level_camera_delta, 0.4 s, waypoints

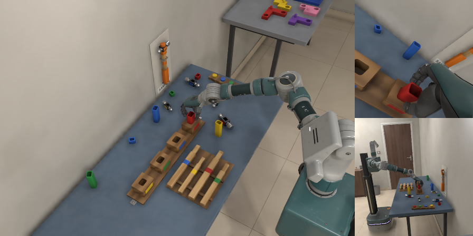R 16 1209 1096, -2 100 1, -84 -2 54, 44, tips 15 18 124, 24 76 126, 6 76 126, -10 41 62, -22 40 56. Base. Camera 1304, -3 74 67, 100 4 0

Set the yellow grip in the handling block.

R500490500500500500501t500500500i500500500m500500500r500500502l500500502 B500500500
